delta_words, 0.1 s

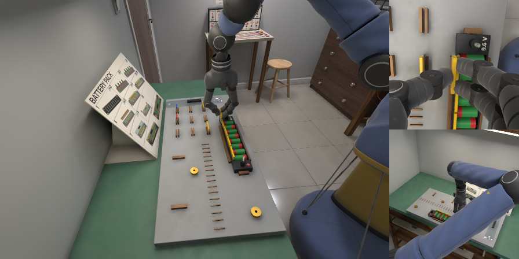R 80 400 585, 4 100 8, 100 -5 7, 0, tips 0 -11 175, 15 9 178, -15 10 177. Base. Camera 1332, -3 64 77, 100 5 0

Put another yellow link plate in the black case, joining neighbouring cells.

R right 45 up 1 near 24 tipaway 1t500526485i500479490m500480490 B500500500
